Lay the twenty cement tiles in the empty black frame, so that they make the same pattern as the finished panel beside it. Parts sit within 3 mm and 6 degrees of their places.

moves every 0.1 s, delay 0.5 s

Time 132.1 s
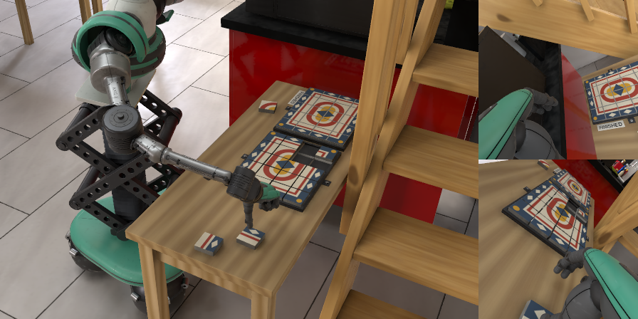C537 R512761530502600502550497586063t515508625i524585626m506586626r490541565l478539559e432701546 L534678721499600500401499514096t515512623i521394624m504394625r487393622l472396602e475685778

hold
R500503500
R500507499500501501500
R500510500
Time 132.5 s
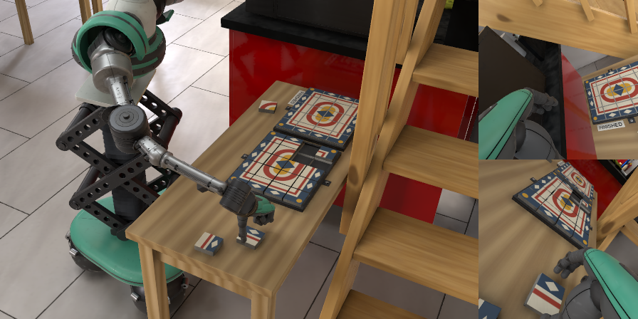C537 R510763523500600500550499586063t515508625i524585626m506586626r490540566l478539559e434702546 L534678721499600500401499514096t515512623i521394624m504394625r487393622l472396602e475685778

R500511500t500502500i500498500m500497500
R500509500t500504500i500496500m500495500
R500505500t500504500i500496500m500495499
Rt500504500i500495500m500494499
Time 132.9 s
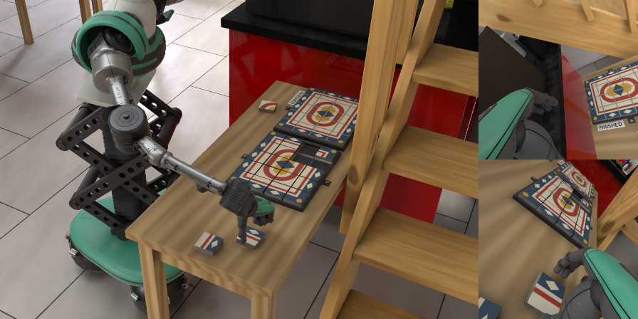C537 R510765523500600500551500586063t515508625i524585626m506586626r490540566l478539559e434702547 L534678721499600500401499514096t515512623i521394624m504394625r487393622l472396602e475685778

Rt500504500i500495500m500499500
R500499500t500506500i500497500m500497500
R500497500t502522497i499491499m500490498r500501498l500500498
R500490500t503537491i498483497m499482495r500500497l501500497
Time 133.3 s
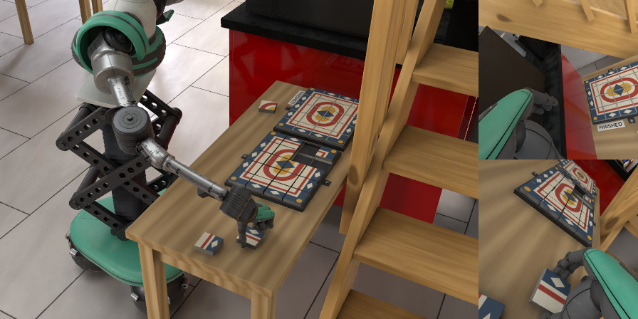C537 R510768523499600500551500586056t515511625i524582626m506582626r490540566l478539559e436704548 L534678721499600500401499514096t515512623i521394624m504394625r487393622l472396602e475685778

R500483501t504540488i498480496m499480494r500500497
R503480508t503540487i498478495m499478493r500500497l501501498
R508481517t503536489i499479496m500480494r500500497l501501498
R516483533500499500500t502532492i499482497m500482495r500500497l500500498
R523486546t501526495i499486498m500486497r500500497l500500498
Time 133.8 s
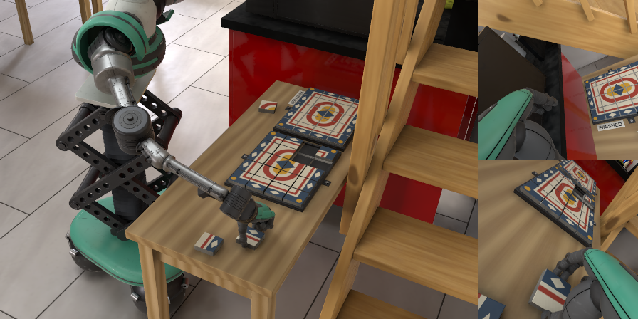C537 R510768523499600500551500586051t515514625i524580626m506580626r490540565l478539558e435703547 L534678721499600500401499514096t515512623i521394624m504394625r487393622l472396602e475685778

R528492556t501519497i499490499m500489498l500500498
R529496558t501514498i499492499m500492498r500501497l500501498e507503503
R529499559500499499500t500511499i500494500m500493499l500501498e512504505
R529499559t500510499m499494499
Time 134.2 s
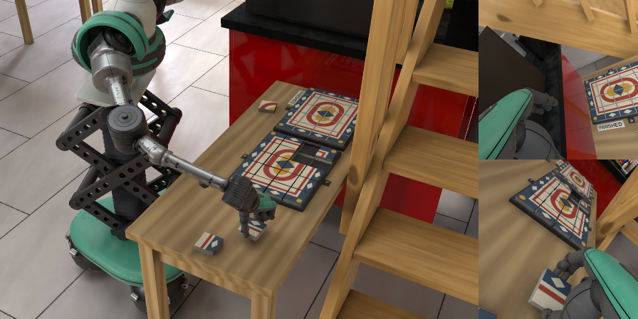C537 R513759530499600500551500586050t515514624i524579625m506579625r490540561l479540555e432701546 L534678721499600500401499514096t515512623i521394624m504394625r487393622l472396602e475685778

R529499559t501516498i499492499m499492498r499501499l500501499
R529499559501499500500t502525496i499488498m499488497r499502499
R529499559t502528494i499487497m500486496
R529499559t502530494i499486498
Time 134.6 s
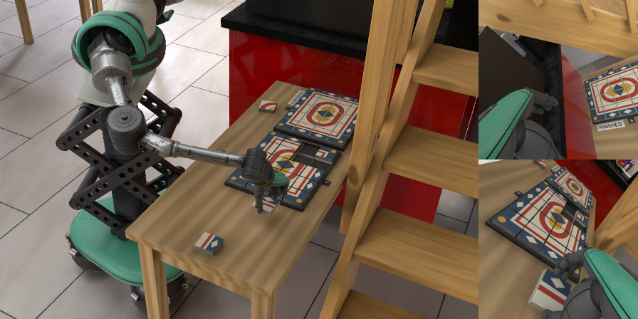C537 R523758550499600500550501587051t515513624i524579626m507579625r490541558l479541552e434702547 L534678721499600500401499514096t515512623i521394624m504394625r487393622l472396602e475685778

R529499559500499499500t502529494i499487498e530505520
R529499559t502528494
R529501559500499499500t502527495m499487497
R528503558t502525495i499488498
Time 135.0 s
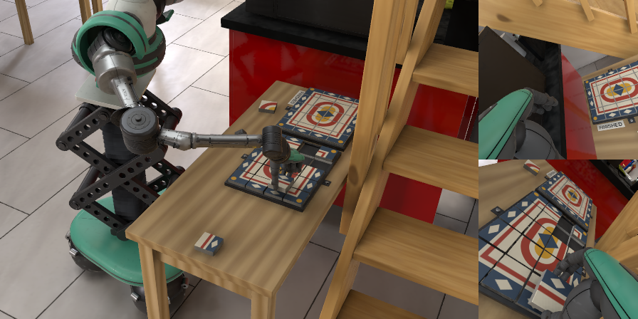C537 R534758575499600500549500587051t515513624i524579626m506579625r490542556l478542551e444707553 L534678721499600500401499514096t515512623i521394624m504394625r487393622l472396602e475685778

R525505551500499500500t502524495m499488497
R521505542t502523496i499489498
R514506529t501522497i499490499m500489498
R508506519
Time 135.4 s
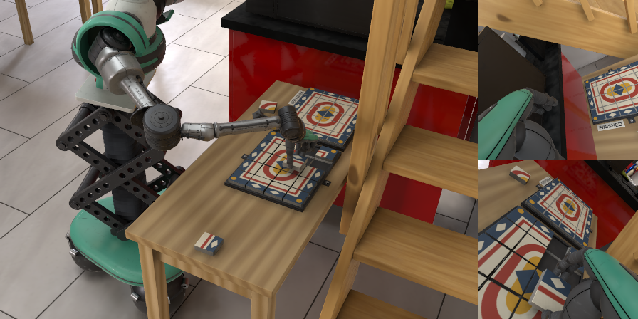C537 R546758599500600500548500588050t515513624i524579625m507579625r490543556l478542551e457709563 L534678721499600500401499514096t515512623i521394624m504394625r487393622l472396602e475685778

R503504508t501521497
hold
hold
R500499500
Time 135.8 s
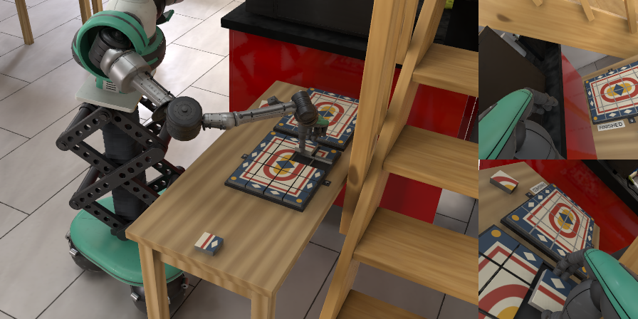C537 R556760620499600500546500589051t515513624i524579625m506579625r490543556l478542551e467710575 L534678721499600500401499514096t515512623i521394624m504394625r487393622l472396602e475685778

hold
hold
hold
R500502500
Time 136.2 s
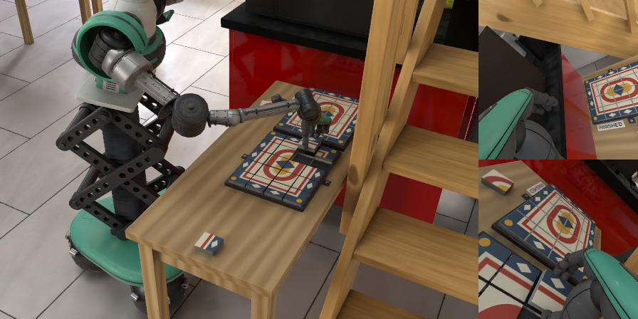C537 R556761622500600500547500588051t515513625i524579626m506579626r490543556l478542551e468711577 L534678721499600500401499514096t515512623i521394624m504394625r487393622l472396602e475685778

R500504500
R500508501
R500509501500499499500
R500509500
R500506500
hold
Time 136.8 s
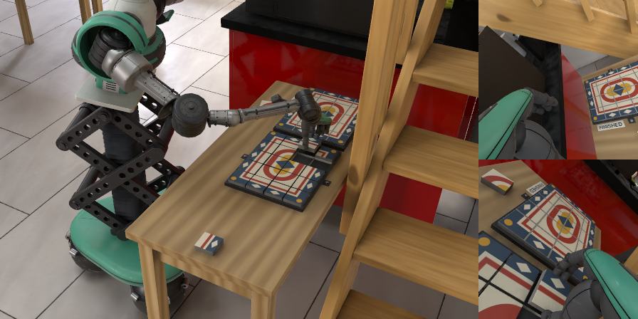C537 R557762622500600500547500588051t515513625i524579626m506579626r490543556l478542551e468711577 L534678721499600500401499514096t515512623i521394624m504394625r487393622l472396602e475685778

R500500500
hold
hold
R500500500t501516498i499492499m500492498
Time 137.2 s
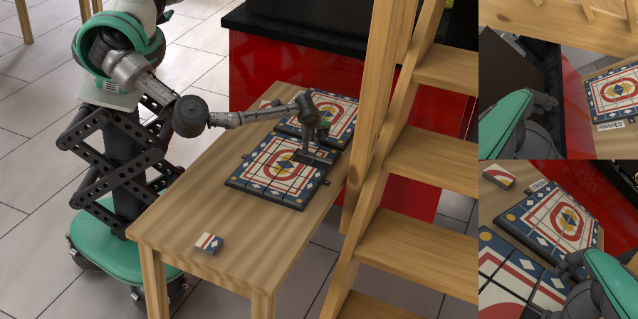C537 R557766623500600500546499589051t515513625i524579626m506579626r490543556l478542551e468712578 L534678721499600500401499514096t515512623i521394624m504394625r487393622l472396602e475685778

R500501500t500505500i500497500m500497500
Rt500499500i500501500m500501500
R499498500t500499500i500502500
R499491500t500499500i500502500m500502500e501494496
R499483501t500498500i500503500m500503500
R496479507t500496500i500505500m500506500r500499501l500499501
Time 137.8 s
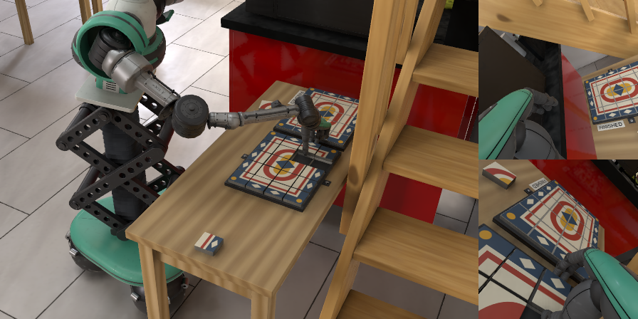C537 R557766623501600500546499589052t515512625i524579626m506579626r490543556l478542551e468713578 L534678721499600500401499514096t515512623i521394624m504394625r487393622l472396602e475685778

R491482518500498501500i500504500m500504500r500499504l500500503
R484486535500496501500t500499500l500499504
R477491550500495500500r500499507
R472496560500494500500l501498504
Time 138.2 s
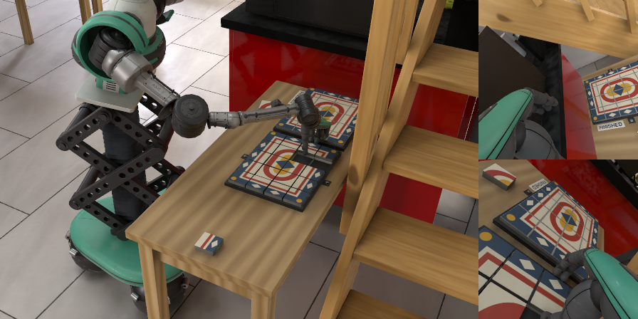C537 R557763623501600500546499589056t515510625i524581626m506581626r490543556l478542551e468711577 L534678721499600500401499514096t515512623i521394624m504394625r487393622l472396602e475685778

R471499562500494500500r500499505e504505510
R470503563500493500500r500500502l501499503e506505514
R470505563500493500500r500500501e507507518
R470507564501493500500l500500502e508509523
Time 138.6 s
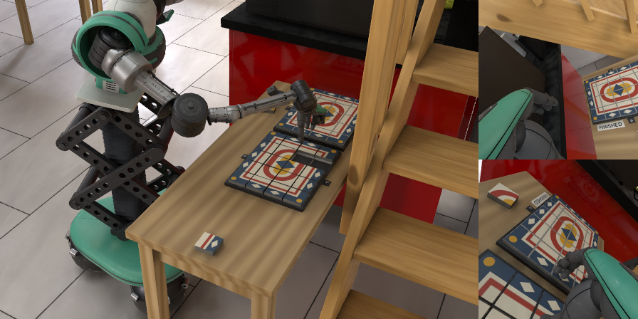C537 R550757635500600500542500591063t515508625i524585626m506585626r490541561l478541555e468711577 L534678721499600500401499514096t515512623i521394624m504394625r487393622l472396602e475685778

R472507562501494500500
R474507555500494500500
R478507546500495500500
R484507532
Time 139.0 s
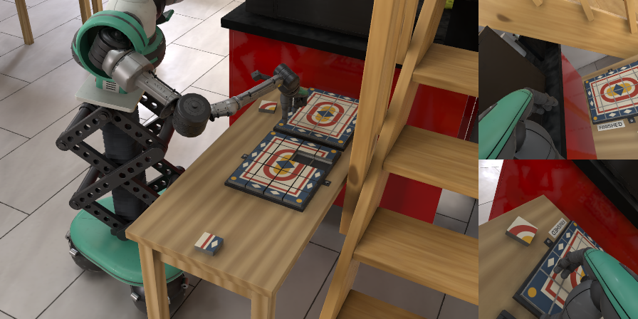C537 R536759664500600500532500595062t515508625i524585626m506585626r490540566l479539559e470714582 L534678721499600500401499514096t515512623i521394624m504394625r487393622l472396602e475685778

R491507519501498500500
R496504508
hold
R500500500
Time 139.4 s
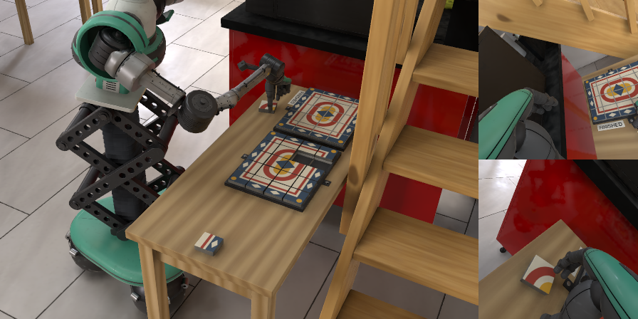C537 R526761685500600500525500597062t515508625i524585626m506585626r490540566l478539560e472717593 L534678721499600500401499514096t515512623i521394624m504394625r487393622l472396602e475685778

hold
hold
R500503499
R499506499
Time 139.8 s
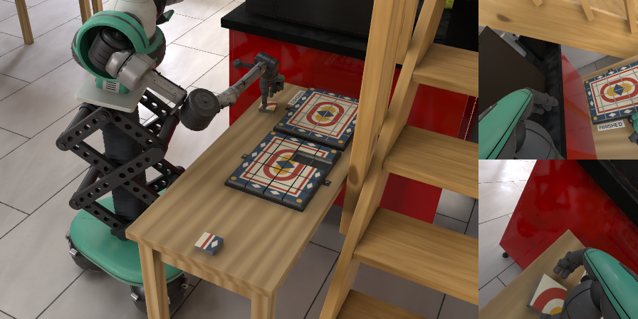C537 R524763688500600501523499597062t515508625i524585626m506585626r490540566l478539560e473718596 L534678721499600500401499514096t515512623i521394624m504394625r487393622l472396602e475685778

R499510499
R500511500t500501500i500498500m500497500
R500508500t500507500i500496500m500495500
R500504501t500509500i500496500m500495500
Rt500503500i500495500m500494500
Rt500498500i500495500m500500499
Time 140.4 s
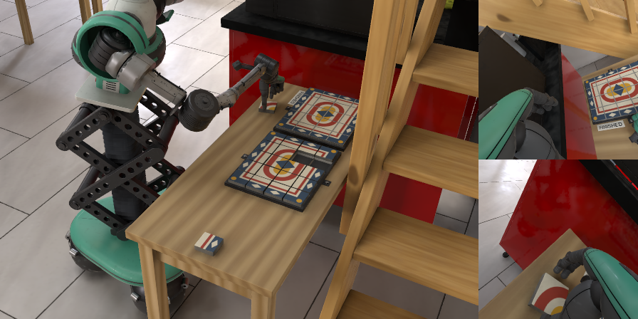C537 R524766688500600501523499597062t515508625i524585626m506585626r490540566l478539560e472719596 L534678721499600500401499514096t515512623i521394624m504394625r487393622l472396602e475685778

Rt501506499i499497500m500496499
R500498499t502525496i499491499m500490497r500500498l501500498
R500491499t503539489i498484497m499482495r500500497
R500483499500501501500t503541488i498481496m499480494l501500497
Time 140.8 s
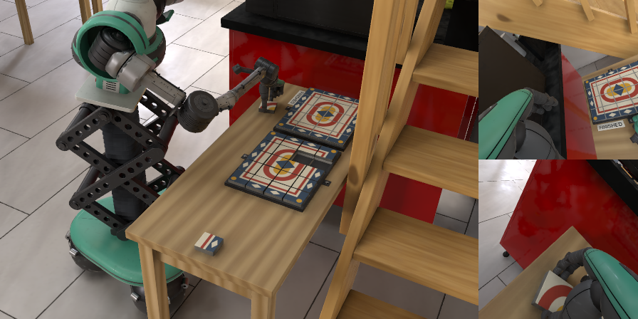C537 R524768688500600501523499597054t515513625i524582626m506581626r490540566l478539560e472720596 L534678721499600500401499514096t515512623i521394624m504394625r487393622l472396602e475685778

R502480494500504501500i498479496m499478494r500500497l501500497
R504481485500510501500t503537489i499480496m500479494r500500497
R509483470500520501500t502532492i499483497m500482496l500500498
R514485457500528501500t501525495i500487498m500486497r500500497l500500498e489493466
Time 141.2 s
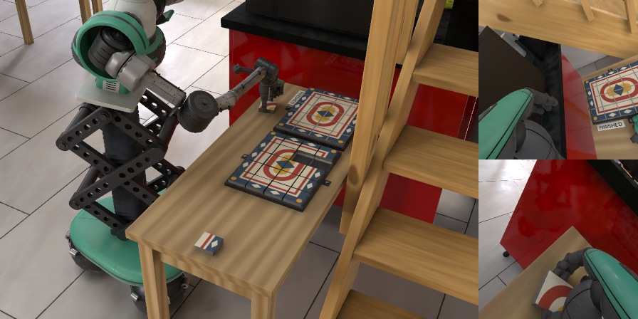C537 R524766688500600501524499597050t515515624i523580626m506580625r490540564l479539558e472719596 L534678721499600500401499514096t515512623i521394624m504394625r487393622l472396602e475685778

R516491449500533501500t501519497i500490499m499489498l500500498
R517496446500535502500t501514498i500493499m499491498r500501497l500501498
R516499446500536502500t500510499i499495500m500493499l500501498
R517499447500536502500t500510499m500494499r500501498
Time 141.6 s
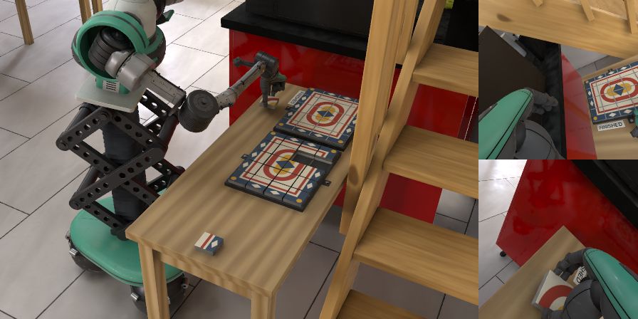C537 R527759680498600501542500591050t515515625i524580625m507580625r490540561l479539555e471717590 L534678721499600500401499514096t515512623i521394624m504394625r487393622l472396602e475685778

R517500447499536502500t501516498i499493499m500491498r500501499l500501499
R517500446499536503500t502524495i499489498m499487497r500502499
R517500446499536503500t502532493i499485498m499484496
R516500447498536503500i499485498e496495492
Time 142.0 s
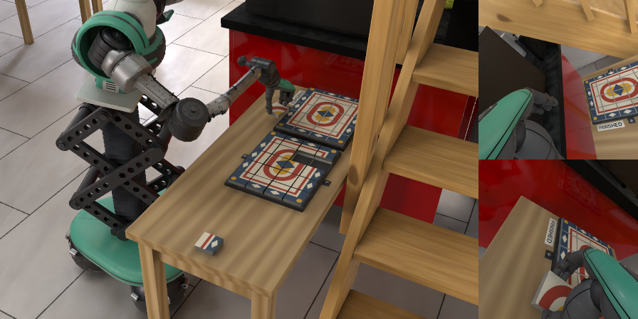C537 R533757661497600502576501565052t515513625i524580625m506580625r490541558l479540553e465716577 L534678721499600500401499514096t515512623i521394624m504394625r487393622l472396602e475685778

R517501447498536503500m500484496l500501499
R516502448498535503500t502529494i499486498m500485496
R514504453498531502500t502527494i499488498m500486496r499500499
R512506461498526502500t502525495i499489498m499487497
